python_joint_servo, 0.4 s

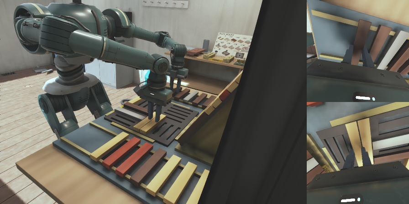R joints 95 19 -110 82 -82 72 -29, 504 -70 62, -1 1 -100, -100 0 1, 21. L joints 62 60 -71 110 -104 89 -42, 419 278 49, 0 -1 -100, 100 0 0, 27. Torso joints 384. Base. Camera 827 -626 436, -46 77 -43, 84 54 6
right.servo_j([1.657, 0.335, -1.922, 1.430, -1.426, 1.260, -0.511])
right.gripper.move(0.021)
left.servo_j([1.079, 1.049, -1.234, 1.926, -1.822, 1.560, -0.737])
left.gripper.move(0.027)
torso.move(0.384)
base.move(0.000, 0.000, 0.000)

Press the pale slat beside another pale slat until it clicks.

right.servo_j([1.646, 0.330, -1.928, 1.425, -1.436, 1.250, -0.501])
right.gripper.move(0.007)
left.gripper.move(0.019)
